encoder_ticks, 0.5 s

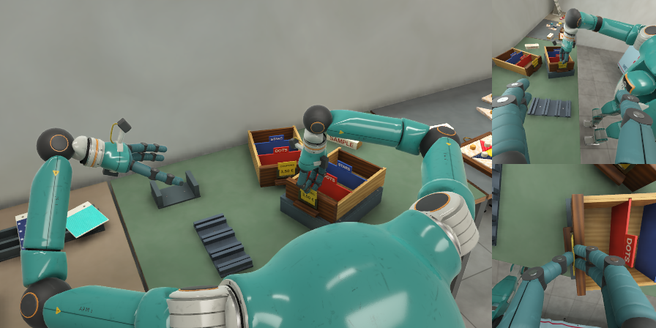R joints 76 63 -51 108 -99 97 -51, 483 -222 141, 12 -2 -99, 34 -94 6, 0, tips 0 -8 146, 12 7 147, -12 7 147. L joints 61 57 -4 95 -56 92 -123, 448 170 362, -7 -89 -45, -99 2 12, 126, tips 0 75 145, 12 -74 147, -12 -74 147. Torso joints 465. Base. Camera -421 349 970, 75 -32 -57, -41 -91 -3
2916,2769,1472,3278,921,3149,1464,0,0,-8,146,12,7,147,-12,7,147,2743,2701,2006,3128,1412,3095,650,126,0,75,145,12,-74,147,-12,-74,147,465,0,0,2048

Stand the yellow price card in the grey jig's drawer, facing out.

2915,2770,1472,3278,921,3149,1464,18,0,-20,146,12,19,147,-12,19,147,2743,2701,2006,3128,1412,3095,650,126,0,75,145,12,-74,147,-12,-74,147,465,0,0,2048
